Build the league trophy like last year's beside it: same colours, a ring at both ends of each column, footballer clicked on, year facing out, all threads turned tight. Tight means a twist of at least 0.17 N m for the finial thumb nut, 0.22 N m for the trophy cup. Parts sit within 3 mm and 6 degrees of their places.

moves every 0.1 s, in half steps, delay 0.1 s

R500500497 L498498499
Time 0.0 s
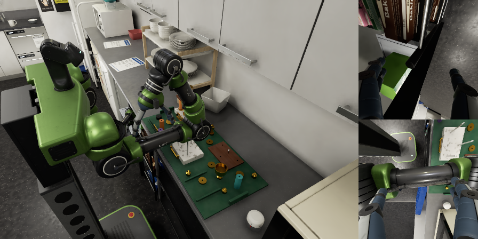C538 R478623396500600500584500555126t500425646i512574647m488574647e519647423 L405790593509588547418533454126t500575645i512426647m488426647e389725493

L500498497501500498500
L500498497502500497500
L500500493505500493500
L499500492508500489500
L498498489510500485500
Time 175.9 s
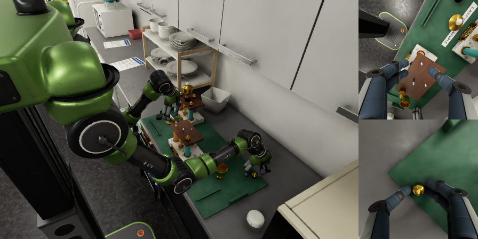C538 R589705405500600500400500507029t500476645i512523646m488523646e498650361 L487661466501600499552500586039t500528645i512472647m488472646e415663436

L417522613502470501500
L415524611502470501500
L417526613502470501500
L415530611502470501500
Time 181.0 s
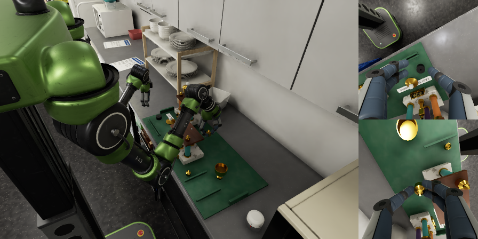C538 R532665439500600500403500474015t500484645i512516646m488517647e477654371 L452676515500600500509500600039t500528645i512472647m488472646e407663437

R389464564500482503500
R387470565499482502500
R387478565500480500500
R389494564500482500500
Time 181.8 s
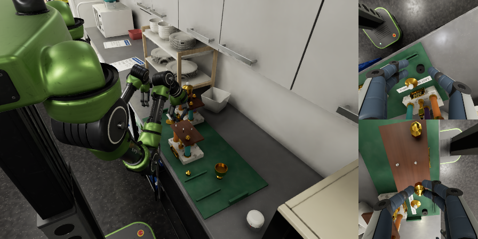C538 R497664460500600499410500456015t500484645i512516646m488517647e466652380 L452676515500600500509500600039t500528645i512472647m488472646e407663437

R492520501
hold
hold
hold
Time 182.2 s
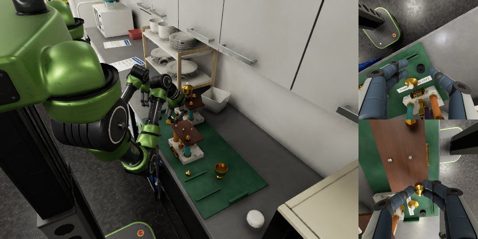C538 R497666460500600500410500456015t500484645i512516646m488517647e465652379 L452676515500600500509500600039t500528645i512472647m488472646e407663437

hold
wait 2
R499498494
hold
hold
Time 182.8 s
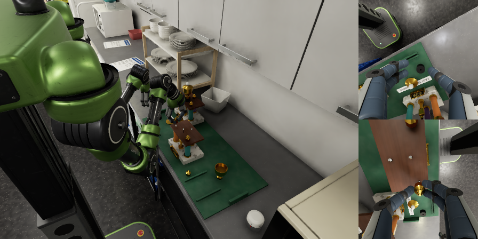C538 R497666460500600500410500456015t500484645i512516646m488517647e465652378 L452676515500600500509500600039t500528645i512472647m488472646e407663437

hold
R500512497
R501524496502500501500
R501530496
R499526494
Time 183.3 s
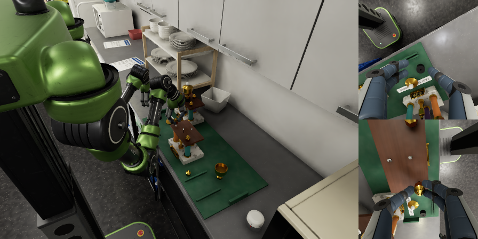C538 R497669460499600500410499456015t500484645i512516646m488517647e465653377 L452676515500600500509500600039t500528645i512472647m488472646e407663437

hold
hold
R500500497
hold
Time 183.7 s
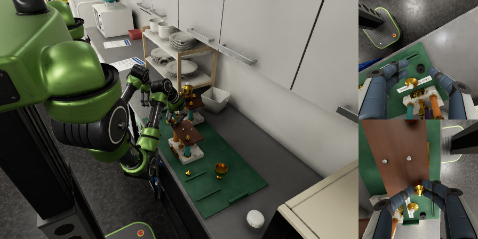C538 R497671460499600500410499456016t500484645i512516646m488517647e465654376 L452676515500600500509500600039t500528645i512472647m488472646e407663437

hold
Rt500505498i500496499m500495498
Rt500499500i500500501m500499500
Rt500498500i500502500m500501500
Rt500497500i500503500m500503500
Rt500497500i500504500m500504500
Rt500494500i500506500m500506500
Ri500504500m500504500
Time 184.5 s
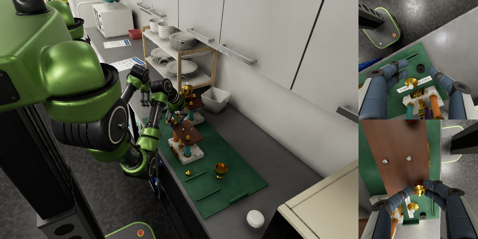C538 R497671460499600500410499456024t500480646i512520647m488521647e465654376 L452676515500600500509500600039t500528645i512472647m488472646e407663437

hold
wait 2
R500492497
R500480497
R501458491
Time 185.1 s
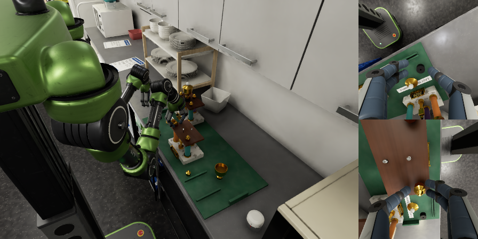C538 R497671460499600500410499456030t500476646i512523646m488523647e465654376 L452676515500600500509500600039t500528645i512472647m488472646e407663437

R504434481500502500500
R510426454500504500500
R521438417500506500500
R531462385500508500500
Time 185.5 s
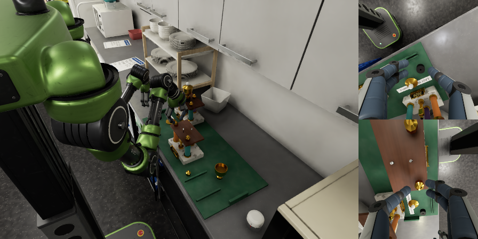C538 R499660454499600501409500458030t500476646i512523646m488523647e466653377 L452676515500600500509501600039t500528645i512472647m488472646e407663437

R535488366500510500500
R537510360498510499500
R537528360498508499500
R535546369498508499500
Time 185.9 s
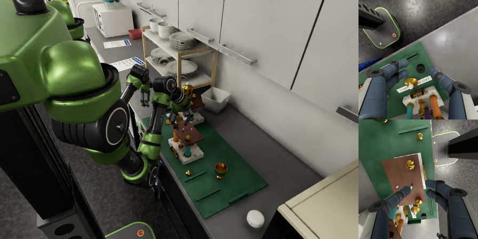C538 R505659435499600501408500462030t500476646i512523646m488523647e466659362 L452676515500600500509500600039t500528645i512472647m488472646e407663437

R533562376498508499500
R528582390498508499500
R522602408498506499500
R516616431498506499500
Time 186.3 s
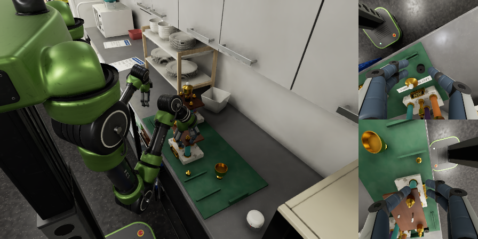C538 R510670415500600501406500466030t500476646i512523646m488523647e460663343 L452676515500600500509500600039t500528645i512472647m488472646e407663437

R511624456
R504614476
R500590490500502500500
R499556494
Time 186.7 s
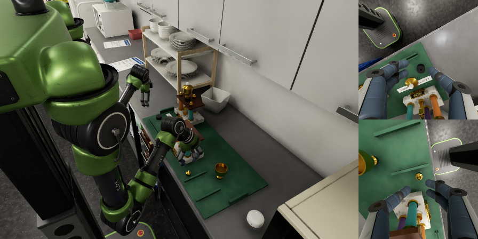C538 R512690408500600500405500468030t500476646i512523646m488523647e454663332 L452676515500600500509500600039t500528645i512472647m488472646e407663437

R500528497
hold
hold
hold
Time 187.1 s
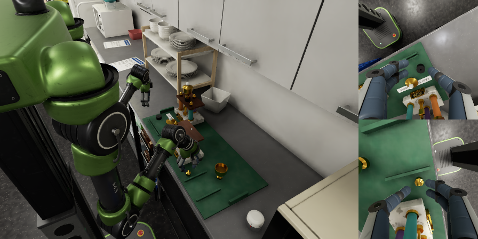C538 R512695408500600500405500469030t500476646i512523646m488523647e453663331 L452676515500600500509500600039t500528645i512472647m488472646e407663437

hold
hold
hold
R497500500
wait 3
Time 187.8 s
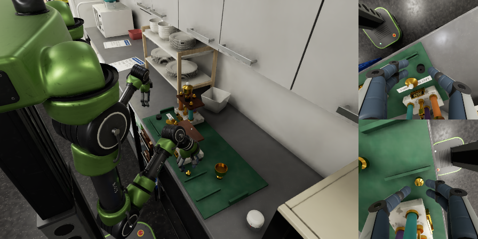C538 R512695408500600500405500469030t500476646i512523646m488523647e453663331 L452676515500600500509500600039t500528645i512472647m488472646e407663437

R498524499
R498548499
R497558498
R497548498
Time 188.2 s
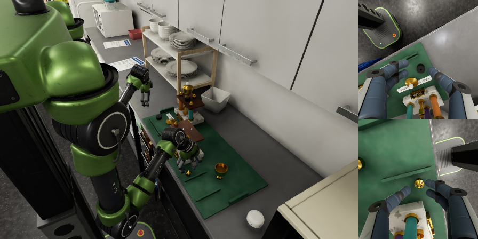C538 R512702408500600500405499469030t500476646i512523646m488523647e452663330 L452676515500600500509500600039t500528645i512472647m488472646e407663437

R497528498
hold
hold
hold
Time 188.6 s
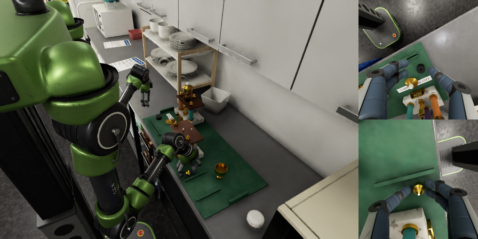C538 R512705408500600500405500469030t500476646i512523646m488523647e452663329 L452676515500600500509500600039t500528645i512472647m488472646e407663437

hold
Rt500505500i500495500m500495500
hold
Rt500505500m500495500
Rt500505500i500495500m500494500
Rt500505500i500495500m500495500
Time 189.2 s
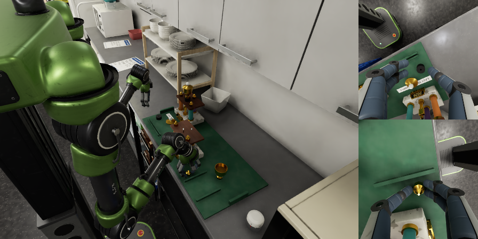C538 R512705408500600500405500469019t500481646i512518647m488518647e452663329 L452676515500600500509500600039t500528645i512472647m488472646e407663437

Rt500503500i500495500m500494500
Rt500502499i500498499m500498499
Rt500507497i500496498m500496498
Rt500511495i500493497m500493497
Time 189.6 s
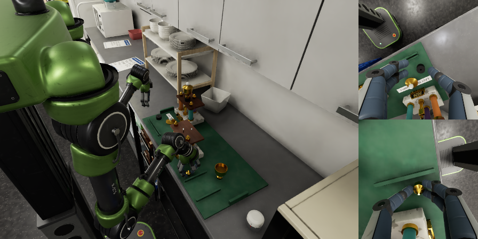C538 R512705408500600500405500469016t500483645i512516647m488516647e452663329 L452676515500600500509500600039t500528645i512472647m488472646e407663437

Rt500512495i500492497m500492497
R500492497
R500482497t500510497i500491497
R498458499t500509497m500491497
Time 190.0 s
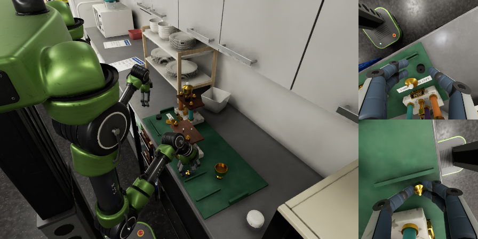C538 R512704408500600500405500469015t500484645i512516647m488516647e452663329 L452676515500600500509500600039t500528645i512472647m488472646e407663437

R498432499
R499404502
R500382503
R500370510500498500500
